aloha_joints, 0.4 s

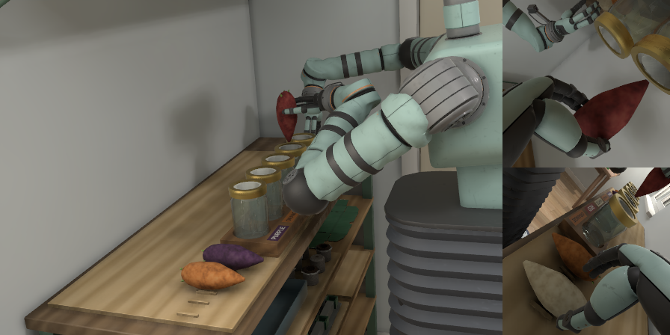R joints 46 80 -45 84 151 -91 -57, 452 -380 84, 0 0 -100, -1 100 0, 64, tips 13 1 105, 18 77 106, 3 78 105. L joints 58 10 -61 123 13 -103 7, 432 -100 235, 98 17 -14, -17 99 0, 45, tips 12 -11 105, 18 -69 105, 3 -69 106. Torso joints 258. Base. Camera -17 1247 539, 37 -88 -30, -93 -36 -9
[1.017, 0.175, -1.067, 2.150, 0.222, -1.792, 0.119, 0.56, 0.012, -0.011, 0.105, 0.018, -0.069, 0.105, 0.003, -0.069, 0.106, 0.803, 1.394, -0.777, 1.464, 2.631, -1.597, -0.998, 0.79, 0.013, 0.001, 0.105, 0.018, 0.077, 0.106, 0.003, 0.078, 0.105, 0.258, 0.000, 0.000, 0.000]

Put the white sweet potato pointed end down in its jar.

[0.984, 0.195, -1.132, 2.125, 0.141, -1.737, 0.153, 0.38, 0.012, -0.028, 0.102, 0.017, -0.056, 0.103, 0.003, -0.064, 0.105, 0.769, 1.326, -0.783, 1.413, 2.568, -1.550, -1.042, 0.79, 0.013, 0.001, 0.105, 0.018, 0.077, 0.106, 0.003, 0.076, 0.105, 0.258, 0.000, 0.000, 0.000]
